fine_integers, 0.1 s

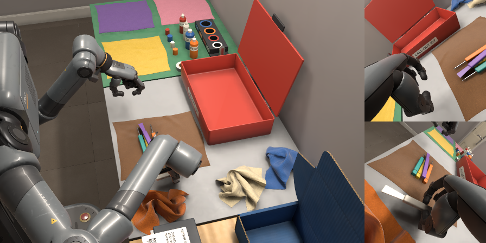R 473 -167 22, 1 0 -100, 8 100 0, 3, tips 17 32 107, 25 58 109, 6 45 64, -14 43 56. L 403 140 94, 2 -1 -100, -100 -1 -2, 13, tips 17 -26 108, 26 -67 109, 6 -44 74, -13 -41 67. Base. Camera 300 -844 971, 20 67 -72, 96 -28 1
47304,-16732,2163,1273,31269,12,323,1704,3173,10708,2493,5782,10866,560,4509,6379,-1354,4267,5644,40301,13995,9373,-22212,22050,-325,1259,1701,-2607,10790,2575,-6669,10932,560,-4362,7443,-1314,-4056,6650,0,0,0

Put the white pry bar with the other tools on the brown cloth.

47267,-16666,2337,1407,31269,15,0,1828,3651,10563,2497,5317,10630,560,4515,6375,-1344,4271,5635,40300,13994,9366,-22212,22049,-323,1278,1778,-2566,10740,2510,-6682,10926,560,-4364,7455,-1316,-4055,6661,-1,0,-5
